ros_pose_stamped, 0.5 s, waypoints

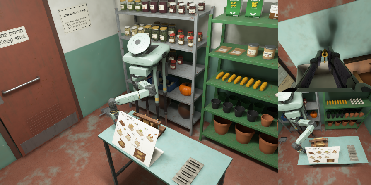R 737 48 856, 8 13 -99, -91 42 -2, 16. Base. Camera 1846 1038 2105, -71 -46 -53, -49 87 -10
pose: {position: {x: 0.7369, y: 0.0477, z: 0.8557}, orientation: {x: -0.536, y: 0.841, z: 0.031, w: 0.068}}
gripper: {position: 0.0163}
base: {forward: 0.0000, left: 0.0000, turn_left: 0.000}

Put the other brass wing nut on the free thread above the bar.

pose: {position: {x: 0.7146, y: 0.0336, z: 0.9180}, orientation: {x: -0.709, y: 0.703, z: 0.010, w: 0.050}}
gripper: {position: 0.0000}
base: {forward: 0.0000, left: 0.0001, turn_left: 0.000}
